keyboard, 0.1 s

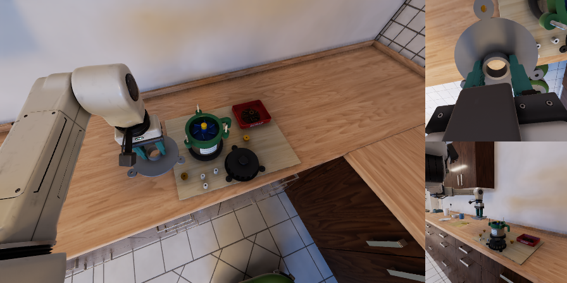R -171 406 213, 0 100 0, 96 0 29, 43. Base. Head -14 59. Camera 600, 0 86 52, 100 0 0

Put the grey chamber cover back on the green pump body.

> d20 r11 w18 x9
